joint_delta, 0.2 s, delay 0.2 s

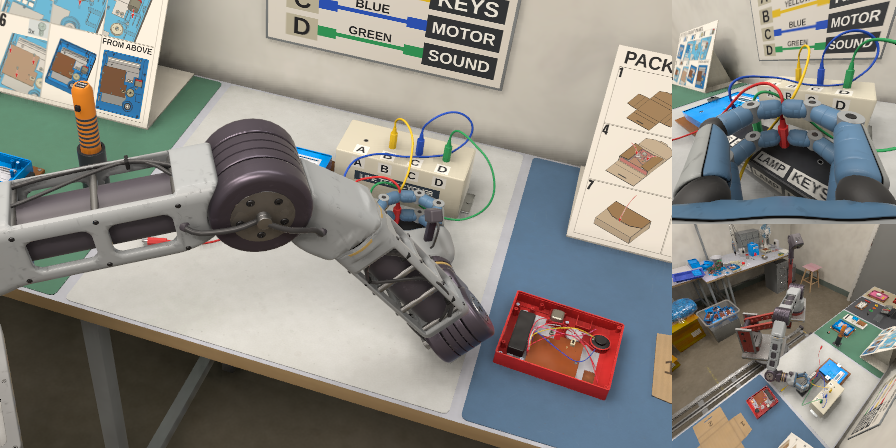R joints 99 75 67 89 91 -50, 434 -706 71, 99 -12 0, -12 -99 -4, 0, tips 19 -8 130, 18 5 130, -18 11 129, -18 -12 130. Torso joints 394. Base. Camera -468 -190 945, 68 -31 -67, -37 -93 6

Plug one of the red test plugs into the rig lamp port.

R500511494499499481501t500504498i500492495m500494497r500507497 B500500500
